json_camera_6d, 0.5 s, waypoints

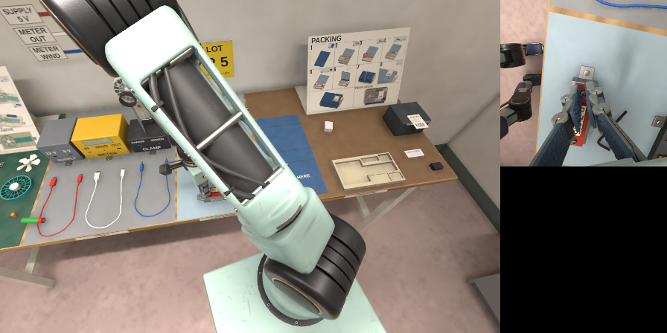R -150 77 794, -1 55 83, -58 -68 45, 8. Base. Camera 754, 0 -56 -83
{"arm": {"position": [-0.150, 0.077, 0.794], "rotation": [-0.815, 0.477, -0.329, -0.579, -0.682, 0.446], "gripper": 0.008}, "base": [0.000, 0.000, 0.000]}

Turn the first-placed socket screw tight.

{"arm": {"position": [-0.151, 0.075, 0.795], "rotation": [-0.997, 0.055, -0.046, -0.071, -0.832, 0.551], "gripper": 0.000}, "base": [0.000, 0.000, 0.000]}
